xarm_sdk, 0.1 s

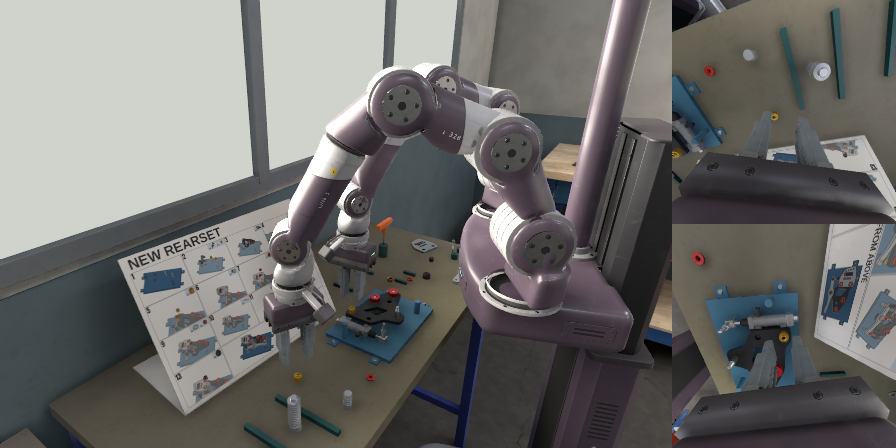R 380 43 95, 0 0 -100, 97 -24 0, 25. L 432 275 98, 0 0 -100, 73 68 0, 35. Base. Camera 204 871 623, 23 -89 -39, -97 -25 0
right.set_servo_cartesian([379.5, 42.6, 95.3, -179.8, 0.0, 76.2])
right.set_gripper_position(223)
left.set_servo_cartesian([431.9, 274.6, 98.3, -179.9, 0.1, 133.0])
left.set_gripper_position(314)
base.move(0.0, 0.0, 0.0)

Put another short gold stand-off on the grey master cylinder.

right.set_servo_cartesian([380.3, 43.3, 96.5, -179.7, 0.1, 76.2])
left.set_servo_cartesian([432.4, 274.7, 98.0, -179.9, 0.0, 133.0])
base.move(0.0, -0.1, 0.0)
